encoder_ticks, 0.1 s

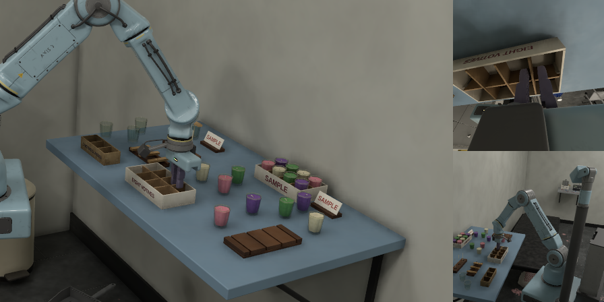R joints 5 36 -3 109 -8 41 -37, 543 -66 47, 0 0 -100, 28 -96 0, 14. Torso joints 516. Base. Camera 20 -1760 806, 34 87 -35, 94 -32 11
2110,2458,2013,3287,1962,2511,1624,14,516,0,0,2048

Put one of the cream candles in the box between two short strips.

2117,2427,2013,3263,1949,2567,1608,14,516,0,0,2048
